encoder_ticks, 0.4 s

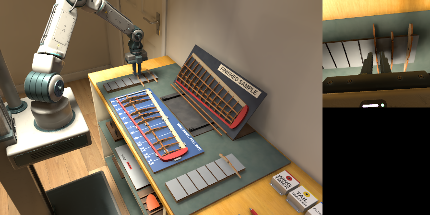R joints -51 44 -35 99 32 47 92, 533 235 65, 0 -1 -100, 100 1 0, 15. Torso joints 540. Base. Camera 66 -926 801, 37 69 -62, 89 -46 2
1463,2547,1652,3179,2409,2584,3089,15,540,0,0,2048

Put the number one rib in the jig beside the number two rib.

1466,2557,1660,3179,2416,2573,3086,15,540,0,0,2048
